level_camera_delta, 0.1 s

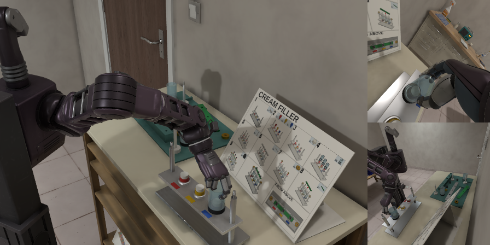R 82 705 812, 0 100 1, 60 1 -80, 40, tips 12 13 104, 21 66 105, 5 65 105, -9 36 47, -18 35 43. Base. Camera 862, 0 52 85, 100 1 0

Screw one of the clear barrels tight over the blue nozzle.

R502500502500500500485t508520496i498490498m500490497r500500500l500500500 B500500500
